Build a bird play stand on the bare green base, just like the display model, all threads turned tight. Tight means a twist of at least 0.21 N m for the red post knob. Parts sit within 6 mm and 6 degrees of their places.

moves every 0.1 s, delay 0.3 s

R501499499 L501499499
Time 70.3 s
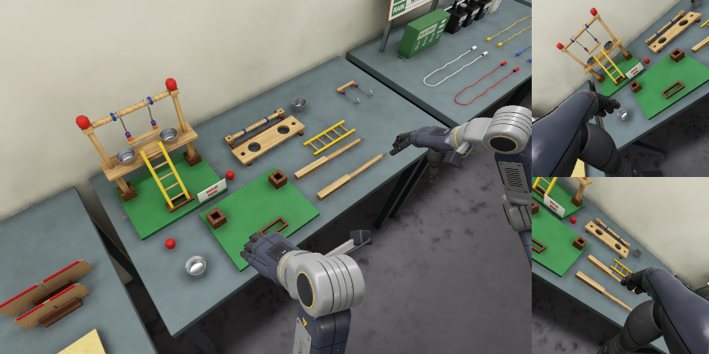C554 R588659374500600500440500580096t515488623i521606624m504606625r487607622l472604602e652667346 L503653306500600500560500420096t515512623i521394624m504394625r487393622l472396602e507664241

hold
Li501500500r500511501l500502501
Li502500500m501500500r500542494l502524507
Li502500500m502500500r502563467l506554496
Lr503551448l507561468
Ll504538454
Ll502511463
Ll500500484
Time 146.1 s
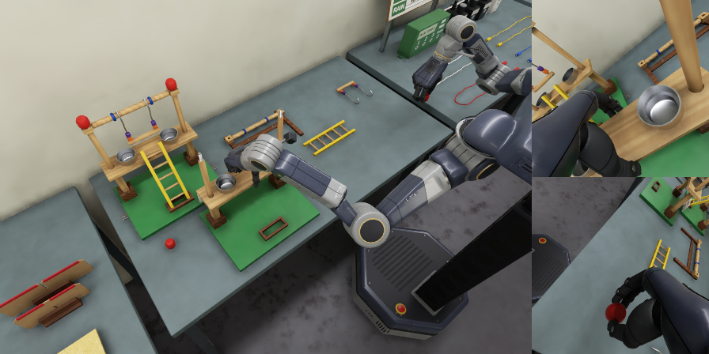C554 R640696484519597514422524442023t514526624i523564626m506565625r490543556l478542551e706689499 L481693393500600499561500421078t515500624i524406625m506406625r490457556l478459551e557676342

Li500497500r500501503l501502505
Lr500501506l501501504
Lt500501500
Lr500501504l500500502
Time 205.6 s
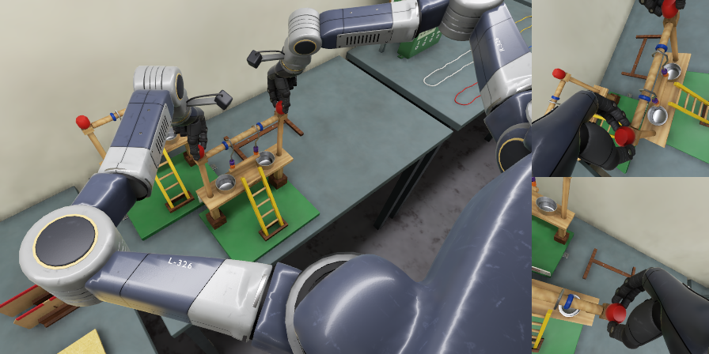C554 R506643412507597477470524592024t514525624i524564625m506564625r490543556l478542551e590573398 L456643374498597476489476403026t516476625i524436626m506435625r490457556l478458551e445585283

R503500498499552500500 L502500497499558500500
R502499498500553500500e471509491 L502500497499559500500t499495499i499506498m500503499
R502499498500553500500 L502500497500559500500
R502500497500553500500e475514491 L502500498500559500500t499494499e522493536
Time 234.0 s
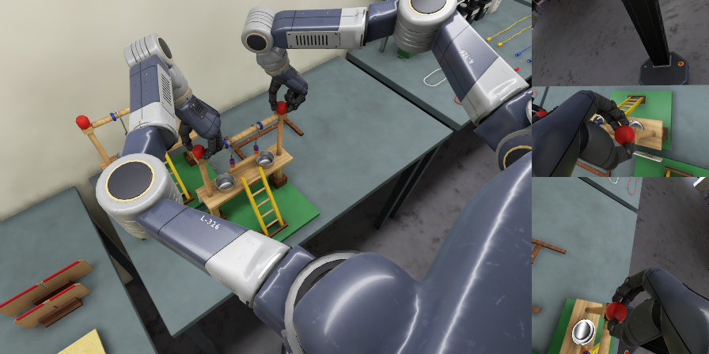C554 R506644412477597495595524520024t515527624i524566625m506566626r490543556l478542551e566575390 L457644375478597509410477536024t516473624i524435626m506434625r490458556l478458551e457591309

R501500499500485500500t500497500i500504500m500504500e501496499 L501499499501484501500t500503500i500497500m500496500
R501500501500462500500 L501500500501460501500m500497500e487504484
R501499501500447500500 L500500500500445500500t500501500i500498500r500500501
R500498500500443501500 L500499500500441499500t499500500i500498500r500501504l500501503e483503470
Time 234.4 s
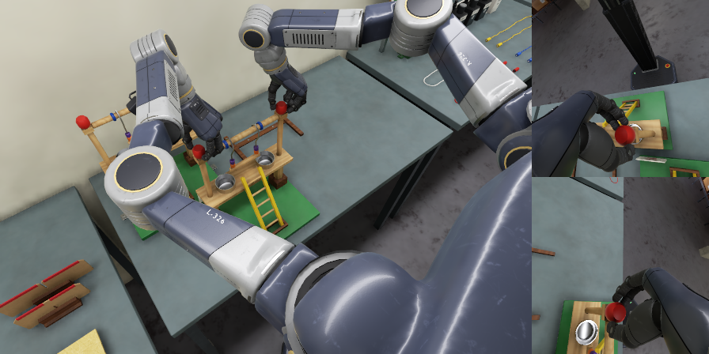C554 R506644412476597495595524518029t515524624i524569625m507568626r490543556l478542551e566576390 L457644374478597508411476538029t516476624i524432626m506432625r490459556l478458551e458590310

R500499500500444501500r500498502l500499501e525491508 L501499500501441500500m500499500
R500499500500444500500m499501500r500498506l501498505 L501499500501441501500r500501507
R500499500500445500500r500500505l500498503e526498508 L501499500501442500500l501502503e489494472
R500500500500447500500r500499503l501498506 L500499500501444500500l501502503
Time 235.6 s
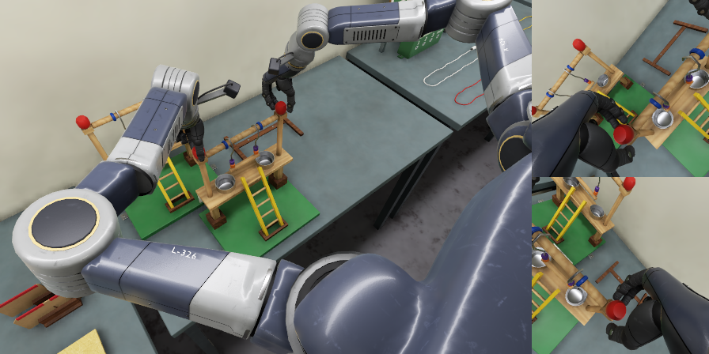C554 R506644412521597486420525555034t515522624i524571626m506572626r490541564l479539559e595574399 L457644374511597478544476414034t515478624i524429626m506429625r490460566l479461559e447579284

R501500497501446500500e482521500 L501499498500444500500e514495529
R501500496501445500500 L500499498500443500500
R502499497500444500500e469511495 L501499497500442500500e516504532
R502499497500456500500t500505500i500494500m500494500 L502500497500454500500t500495500i500506500m500504500
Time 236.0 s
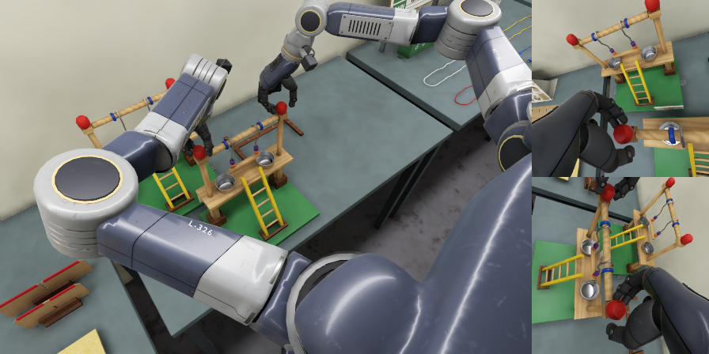C554 R506644413524597504404524484034t515522624i524572626m506572626r490541565l479539560e595585401 L457644374523597494593476472034t515478624i524429626m506429625r490460566l479461559e451572292

R501499498500479501500 L502500498500478500500
R501499498500495500500t500505500i499494500m500494500 Li500506500m500504500
Rt501500500i499499500m500499500 L501499498t500501500i500501499m500504500
Rt501505499i499497499m500498499l500500499 L501499498500500500500t500496499i499503499m500501500r500500499
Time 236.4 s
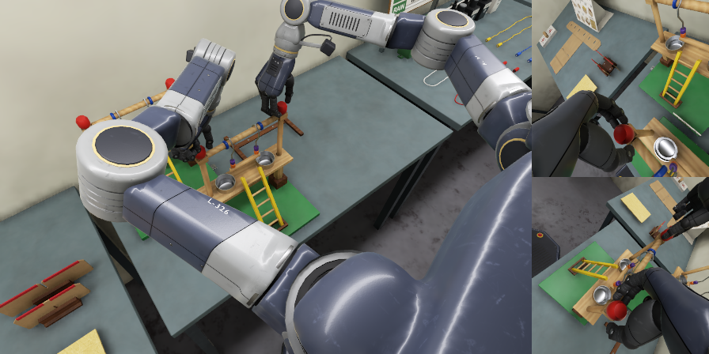C554 R506644413515597518437524426029t515524624i524569626m506569626r490541565l479539560e585590400 L457644374521597511588476541029t515475624i524432626m506431625r490460566l479461559e456572303

Rt501510498i500496499m500496498r500500497l501500498 Lt501491498i499504499m500502499r500500497l500499498
Rt501511497i500495498m500495497l501500497 Lt501491498m500501499l501500497
Rt501511497i499494498m500494498r500500497 Lm500502499r500500497l501499497
R501499499i499493498r500500497l501500497 Li499504499m500503499r500500497l501499498
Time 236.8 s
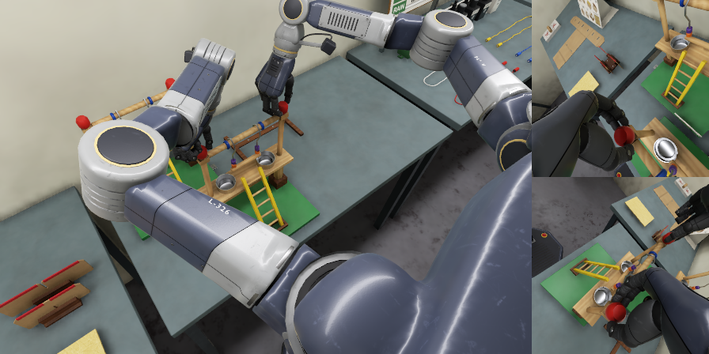C554 R506644412515597518438524425026t515526624i524567626m506567626r490541565l479539559e584591400 L457644374521597511587476542026t515475624i524434625m506433625r490460566l479461559e457573304

Rt500510498 Li499505499r500500497l500500498
Rr500500497l500500498 Lr500500497l500500498
Rr500500497l500500498
Lr500499498l500499498
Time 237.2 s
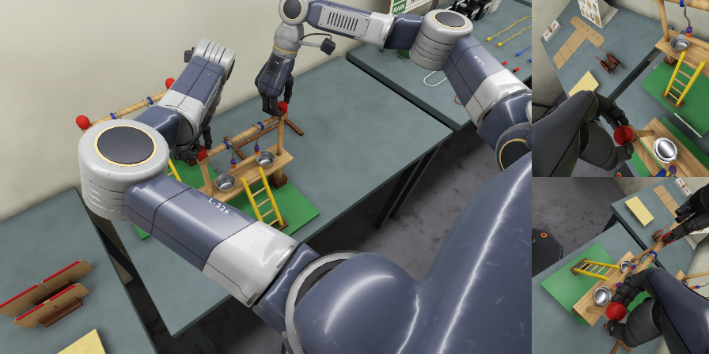C554 R506644413515597518438524425024t515527624i524566625m506566625r490541561l479539556e584591400 L457644374521597511587476542025t515473624i524434625m506433625r490460562l479460556e457573304

Rt500512497m500494498r500501497l500501498 L501499499500512500500t501492498r500499498l500499498
Rt500513497 L501499499500533500500t501491498m500504499e493496487
R501499499500513500500 L501499499500548500500t500491498i499505499r499499498l500499498
R500500499501536500500r499501499l500501499e519496504 L501499499500553500500t499491498e488499476
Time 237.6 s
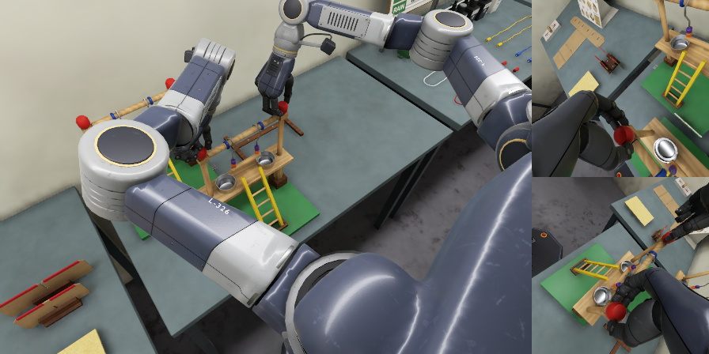C554 R506644413515597518438524425024t515527624i524566625m506565625r491541558l479539553e584591400 L457644374522597509590476536024t516473624i524434626m506433625r491459559l479459553e456573303

R501500500501550500500 L502500500500553500500t499490498i499506499
R502499501500554500500e522486503 L502499500500551500500t499489497i499507498m500505498r500499499e488507476
R502499501500553500500t503513497r500501499l500501499 L502500500500549499500t499488497
R501500501500552500500e509477499 L501500500500547499500r500498499e491514483
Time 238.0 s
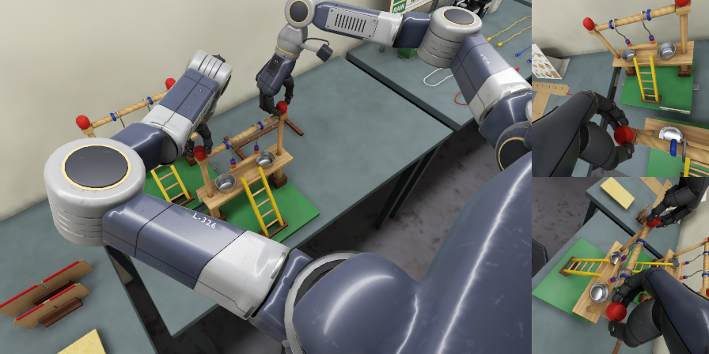C554 R506644413521597513416525451023t513527624i524566625m506565625r490542556l479540552e589590400 L457644374523597493593476473024t516473624i524434626m506433625r490459557l478459551e453571295

R501500501500552500500 L501499500500547500500
R502500500500551500500e494475495 L501499499501547500500
R502500500500551500500 L502500499500546499500
R503499500500553500500e481480493 L502500499500548499500e498523503
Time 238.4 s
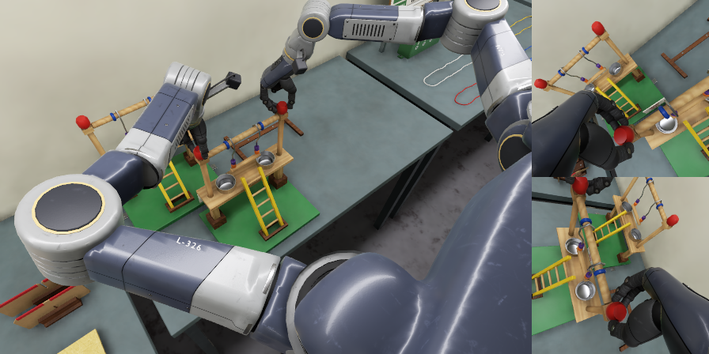C554 R506644413524597494406525525023t514527624i524566625m506566625r490543556l478541551e596582401 L457644374513597479551476418024t516473624i524435625m506433625r490457556l478458551e448575286

R503500500500555500500 L502500499500550500500
R503500500500556500500e470489491 L502499499500552500500
R503500499500558499500 L503499498500553500500
R503500499500559499500e466500490 L502499498500554500500e510510527
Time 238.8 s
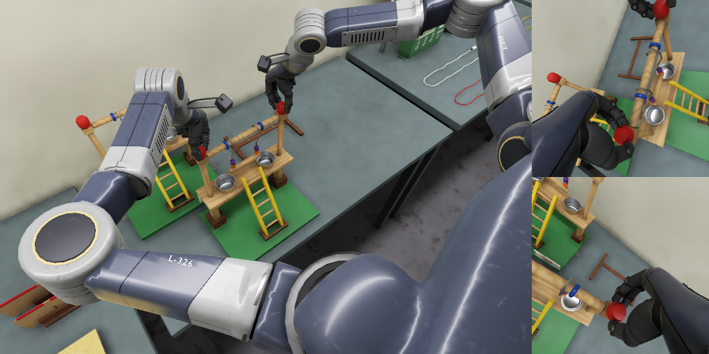C554 R507644412512597479452524584023t514527624i525566625m506565625r490543556l478541551e593571398 L457644374496597476484476404024t516473624i524434625m506433625r490457556l478458551e446584284

R503500498500558500500 L502499498500554500500t498491498i500506499m500504499
R503499498500548500500t504513496i498493498 L503499499500545500500t498493498i500505499m500503499
R503499498500533500500e481506494 L503499499500532500500e511499523
R502500498500523500500 L503499499500523500500t498491498m500504499
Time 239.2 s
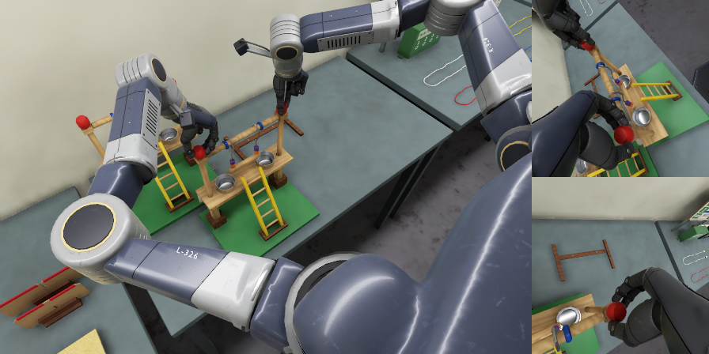C554 R506644412492597477533524591023t514527624i525566625m506565625r490543556l478541551e580568394 L457644374481597486420476444024t516472624i524434625m506433625r490457556l478458551e448591291

R502499498500520500500 L503499498500521501500t499489498
R502499498499520500500 L502499498500521501500t499488497i499505499
R501499498499521500500 L502499499500520501500
R501499499500521500500t506512497 L502500500499520501500t497488497
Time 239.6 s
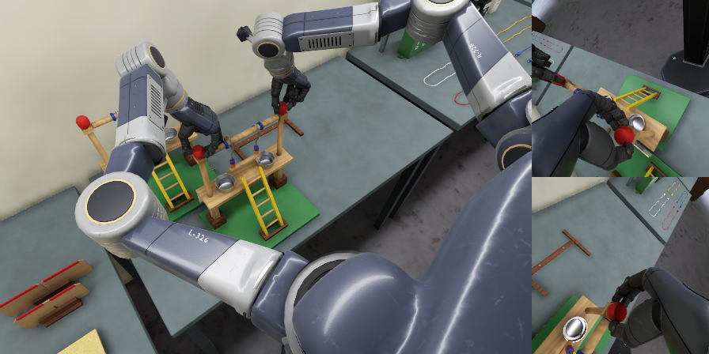C554 R506644412482597484572524565023t513527624i524565625m506566625r490543556l478541551e572570392 L457644374477597497404477486024t516473624i524436625m506434625r490457556l478458551e452592300

R502499498500520501500e490505497 L502500500500520500500m500504498e510495516
R502500498500520501500 L503499500500520500500
R502499498500520500500t506512497 L504499500500521501500t495489497
R501499499499515500500t503506499i499496499m500499500 L503499500500516501500t497495499i500501500m500502500
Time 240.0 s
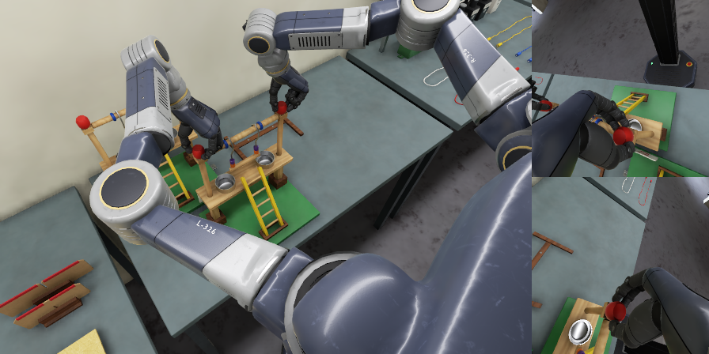C554 R506644412478597491590524537023t513528624i524566625m506565625r490543556l478541551e568573391 L456644374477597504405477520022t518473624i524437625m506434625r490457556l478458551e455591306

R501500500499507501500t501499500i500499500m500502500 L504499500500508500500t499500500i500499500m500500501
Rt501497500i500501500m500503500 Lt499502500i500498500m500498500
Rt501496500i500502500m500505500 L503500500500500501500t499502500i500496500m500497500
R502499500500486500500t501496500i500503499m500505500 L503500501500484501500t498503500i500495500m500495500
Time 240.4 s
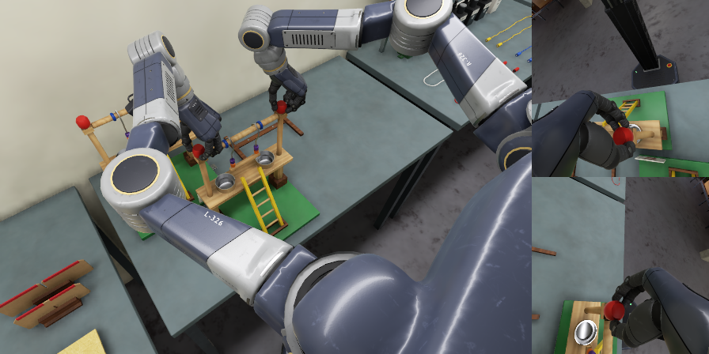C554 R506644412476597495596524517023t512528624i525568625m506563625r490543556l478541551e566575390 L456644374479597509411477540023t519474625i524437625m506434625r490457556l478458551e457590309

R502499501500463500500e509489502 L503500501500461501500m500498500e489504484
R501499501500449500500i500501500 L501500500500446501500t498502499i500498500m500499500
R501499500500446500500t501500500m500502500r500498502l500499501 L500499499501442500500t499500500i500498500e481502469
R500499499500446501500i499500501r500497503 L500499499501442500500t499500500i500497500r500501502l501502503
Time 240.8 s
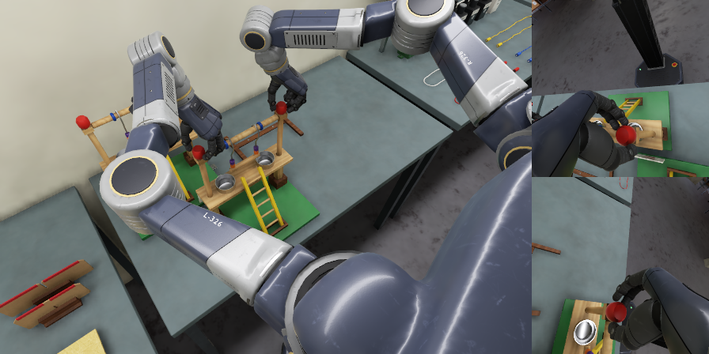C554 R506644413478597489588524540031t513523624i525571625m506569625r490543556l478541551e568573391 L457644374476597503404476515031t518478625i524432625m506430625r490457556l478458551e455591306

R500499499500446501500t501500500i499500500r500499506l501498505e525493508 L500499500501442500500t499500500m501499500r500502506l500502505
R500499500501447500500t501499501m500500501r500500505l501500504 L500499501501443500500t498500500r500502504l500501504
R500500500500449500500r500499503l501499503e525500507 L500499500500445500500r500502506l500501502e493487478
R500500500500451500500r500500502l500500502 L500499500500447500500r500501505l500500502
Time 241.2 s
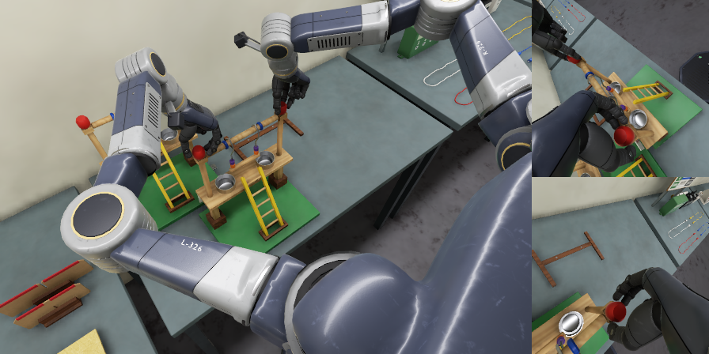C554 R506644412490597477540525588033t514523624i524571625m506571625r490540558l478540552e576570394 L457644374480597485420476445033t517478625i524430625m506430625r490457557l479460552e449591295

R500499500500452501500t501500500r500500502e523508508 L500499499501449500500e500479490
R500499499500453501500r500500502l500500502 L500499499501450500500l501500502
R500499498500453501500r500500502 L500499498500449500500r500500501l501500502
R501500498500454500500t500503500i500498500m500497500r500500503l501500503e513520507 L500499499500449500500e508477511
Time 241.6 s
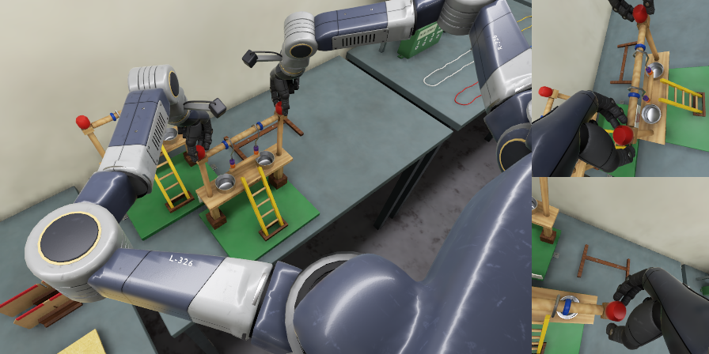C554 R506644413509597477467524591034t514522625i524571625m506571626r490540562l478539556e587569397 L457644374497597476486475404034t515478625i524429625m507429625r490460564l478461556e446586285

R501500499500469500500t500505500i500496500m500494500r500500502 L500499499500448500500l500500502
R501499500500487501500 L501499499500447500500t500498500i500501500m500501500e512483523
Rt500505500i500496500m500496500 L501500498501461501500t500494500i500505500m500504500
Rt500503499i500499500m500499499 L500499498501483501500
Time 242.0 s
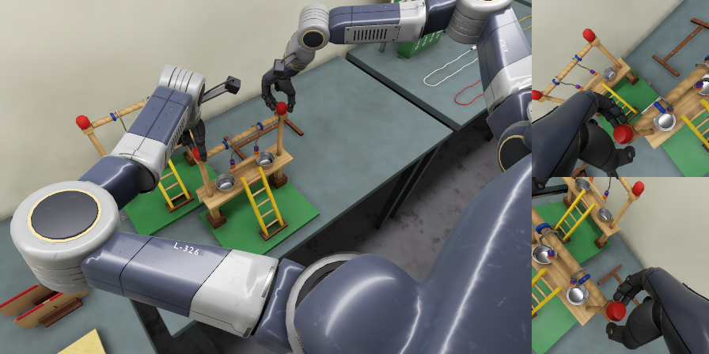C554 R506644413521597487417525551031t515524624i524570625m506569626r490540566l479539559e595575400 L457644374514597480556476421034t515478625i524429625m507429625r490460566l479461558e447576285

Rt500507498i499497499m500497498r500500498l500500498 L501499498t500495500i500505500m500499500
Rt501512497i499495499m500495498r500500497 Lt500498499i499500500m500501500
Ri499494498l500500497 Lt500494498i499502499m500503499r500500498l500500499
Rt501512497i499493498r500500497 Lr500500497l501500497
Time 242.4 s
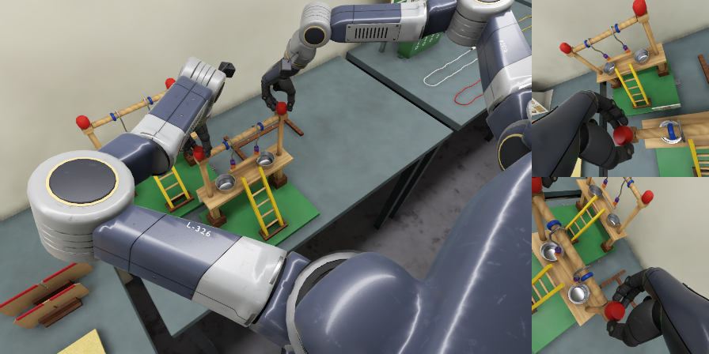C554 R506644413521597488414524546026t515526624i524569626m506565625r490540566l479539560e597577400 L457644374521597489585477453027t515474625i524433625m507431625r490460566l479461560e450571291

Rm500495498r500500497l501501498 Lt500494499i500504499m500504499
Rr500500497l501501498 Lt500494499r500500497l501499497
R501499498r500500497l501501498 Lr500500497l501500498
Rr500500497l500500498 Lt500492498i499504499m499505499l500500498
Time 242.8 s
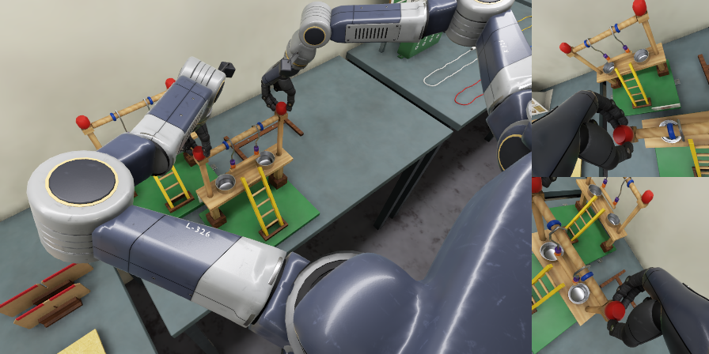C554 R506644413521597489414524546023t515527624i524568625m506564625r490540562l479540556e597577400 L457644374521597489585477453025t515472624i523433625m507430625r490460564l479461558e451571291

Lr500500497l500500498
Rr500501498l500500498 Ll500500498
Rt501517495i499491498m500493498 Lt501489497i500506499m500507498r500499497l500499498
R500499497501501500500t502526491i499486497m499489496 L500500498t502482495i499509498m500510497l500499498
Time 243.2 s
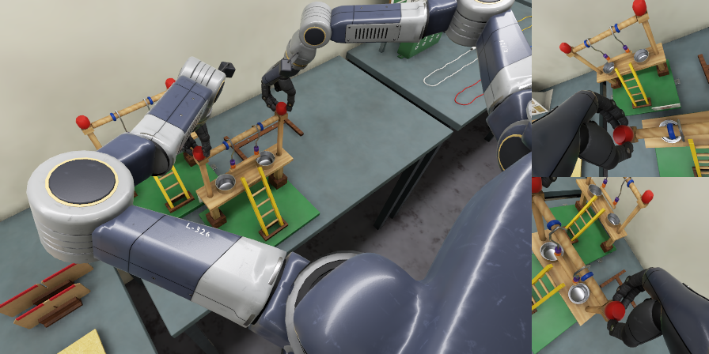C554 R506644413521597489414524546023t515527624i523568625m506564625r490540559l479540554e597577400 L457644374521597489585477453024t515472624i523434625m506431625r490460560l479460555e451571291

R500499495t502528490i498485496m499487495r499501499l500501499 L500500497500501500500t502481494i499510497
Rt503529490 Lt502480494m500511496r500499499l500499499
R501499497499501499500t503529489i498485495r499501499 L501500498500501500500l500499499
R501499498499506499500r500501499 L500500499500506499500r499499499
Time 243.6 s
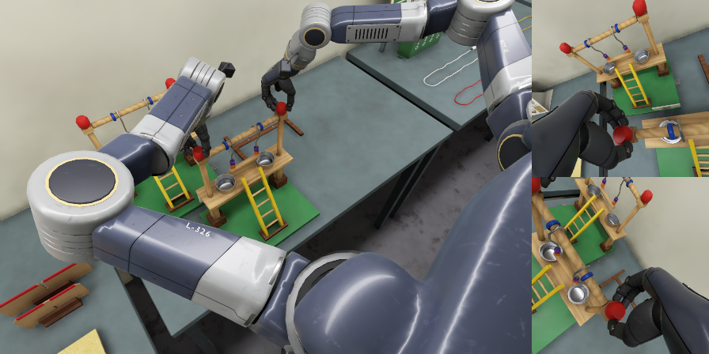C554 R506644412521597489415523547022t514528624i524567625m506564625r490541557l479541552e597576400 L457644374520597489585477453023t515471624i524435625m506432625r490459557l479459552e450571290

R500499499500511500500l500500499 L500499499500511499500r499499499
R500499499500513500500 L501499499500513500500
R501499498500514500500e493493498 L501499499500514500500t500479493r500499499
R501499498500514500500t507529489m500486494r500501500 L501500499500514500500t499476492i498511497m500511496
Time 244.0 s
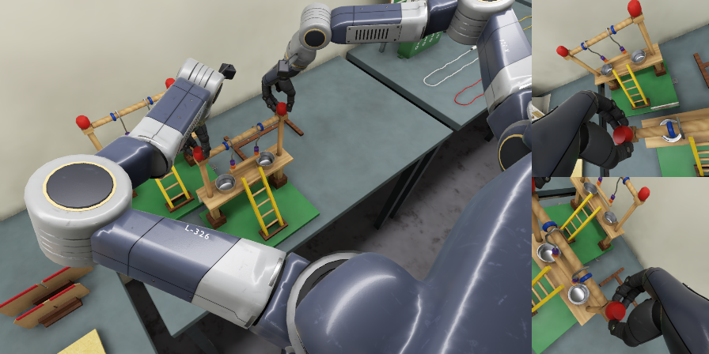C554 R506644412520597487418524552022t513528624i524567625m506564625r490542556l478542552e596576400 L457644374520597488582476447022t516471624i524435625m506432625r490458557l478458551e450572290

R501499499500513499500 L501500499500513500500t499474490i498512496m500512495
R501499499500513499500 L501500499500513500500t498472489i498513496m500513495
R500499499500514500500t511529489i497487496 L501500499500514500500e498504496
R501499499500514500500 L501500498500514499500t497473489
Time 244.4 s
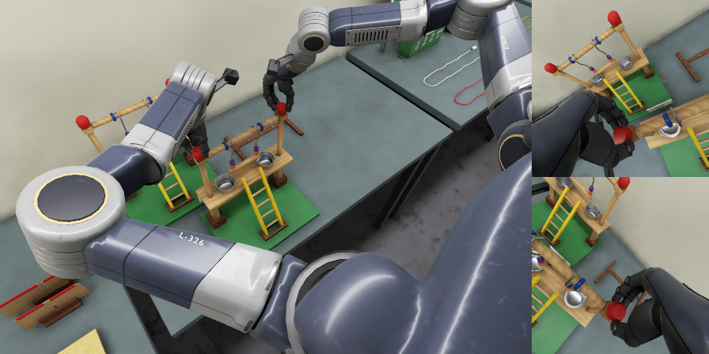C554 R506644412517597484430523568021t510529624i525565625m506564625r490543556l478541551e595573399 L457644374517597484569476432021t518470624i523435625m506433625r490457556l478458551e449573287

R501500498500514499500e490495497 L501499498500514499500i499514496
R501500498500514499500t513529489 L501500498500514500500
R501499499500514500500 L501500499500514500500
R501500499500514500500 L501500499500514499500t495474490
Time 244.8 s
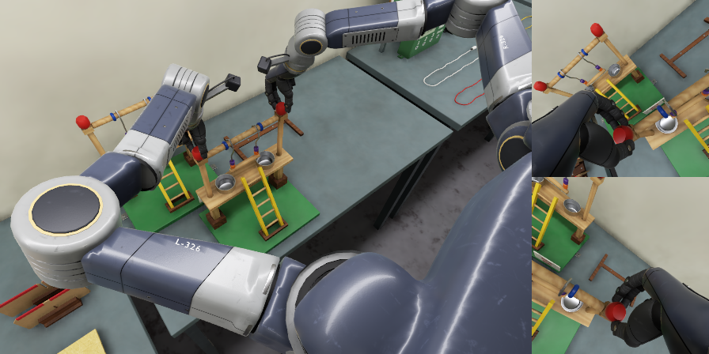C554 R506644412513597480448523582021t510529624i524565625m507564625r490543556l478541551e592570398 L457644373513597480552476418021t519470624i523435625m506433625r490457556l478458551e447575285

R500500498499512499500 L501499499500512499500
R500500498499507499500t514528489i497486496 Lt494475490i498510497m500515494
L501500498500502500500
hold
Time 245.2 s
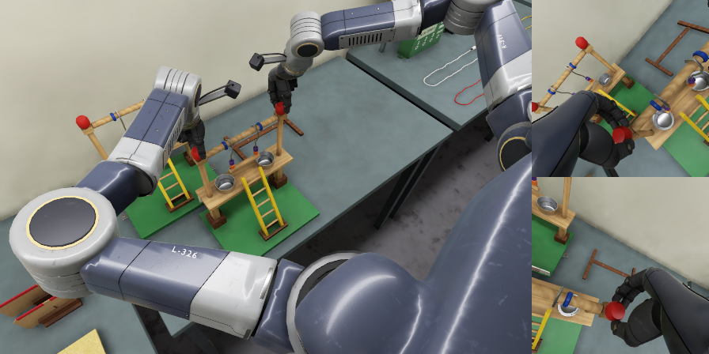C554 R506644412509597479463523590019t510530623i524566625m506563625r490543556l478541551e590569397 L457644374509597478537476410019t519469624i524437625m505432625r490457556l478458551e447578284

Rt516528489i497485495
Rt513527490m499488495 Lt496477491
R500500498t507513497i498493498m500494498 L500499499500501499500t496489497i499505499m501507498
R500500499t499500500i500501500m500501500 Lt500501500i500499500m500500501
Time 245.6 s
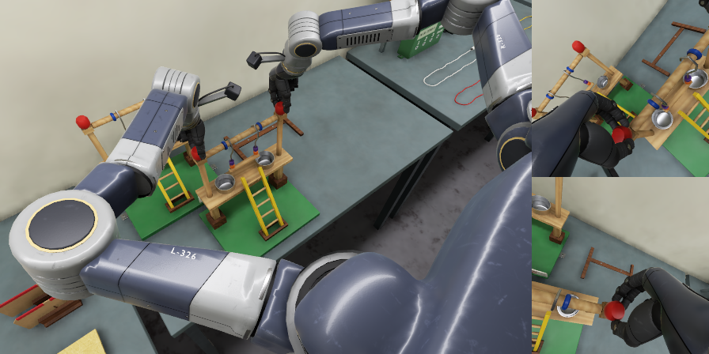C554 R506644412508597478466524591019t510530623i524566625m506563625r490543556l478541551e589569397 L457644374508597478534477409019t519468624i524437625m505432625r490457556l478458551e446578283

Rt500498500i500502500m500502500 Lt500502500i500498500m500498500
Rt500497500i500503500m500504500 L501500499500500500500t500502500i500497500m500497500
R501499498t501497500i500503500m500505500 Lt499503500i500496500m500496500
R501499499t502495500i500504500m500506500r500499502l500499502 Lm500497500
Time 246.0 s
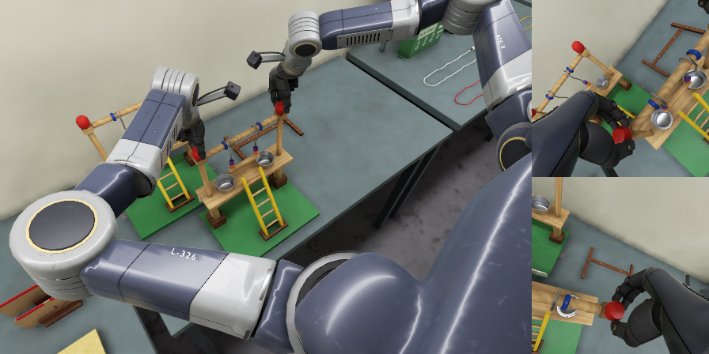C554 R506644412508597478466524591021t510529624i525567625m506563625r490543556l478541551e589569397 L457644374508597478533476409021t520470624i524436625m504432626r490457556l478458551e446579283

Rt503496500i499503500m501506500r500497504l500499503
Rt504498500i499500500r500498506l501497504 Li500499500m500502500
Rm500501500r500499503l501499505
R501500498500485500500r500500502e504501501
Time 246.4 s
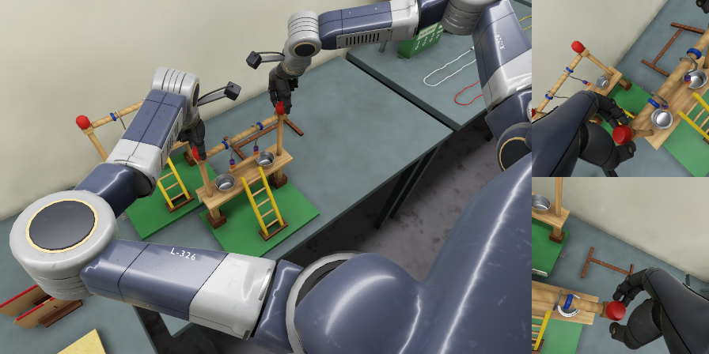C554 R506644412509597478466524591033t511523624i524572625m506570625r490542558l478541552e589569397 L457644374508597478534476409029t519473624i525432625m504427626r490457556l478458551e446579283

R500500497500463500500r500500502l500500503 L501499499500501500500
R500500497500450500500 Li500501500
R500500497500447501500r500500502l500500502e515522507 L502499499500500500500
R501499498500454501500t501504500i500495500m500495500r500500503 L501500499500499500500t496497501i499504501m502505500r500502510l501503509e501497502
